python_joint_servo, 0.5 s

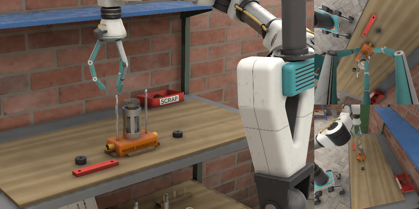R joints 120 23 -94 96 113 -93 86, 579 -15 244, 0 0 -100, 98 -21 0, 47, tips 0 -30 199, 26 15 199, -26 15 199. Torso joints 287. Base. Camera -491 1066 637, 61 -74 -29, -77 -64 -1
arm.servo_j([2.087, 0.399, -1.643, 1.680, 1.970, -1.629, 1.493])
arm.gripper.move(0.047)
arm.move_thumb(0.000, -0.030, 0.199)
arm.move_index(0.026, 0.015, 0.199)
arm.move_middle(-0.026, 0.015, 0.199)
torso.move(0.287)
base.move(0.000, 0.000, 0.000)

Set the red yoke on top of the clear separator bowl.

arm.servo_j([1.968, 0.232, -1.712, 1.676, 1.861, -1.473, 1.633])
arm.gripper.move(0.051)
arm.move_thumb(0.000, -0.032, 0.200)
arm.move_index(0.028, 0.016, 0.199)
arm.move_middle(-0.028, 0.015, 0.199)
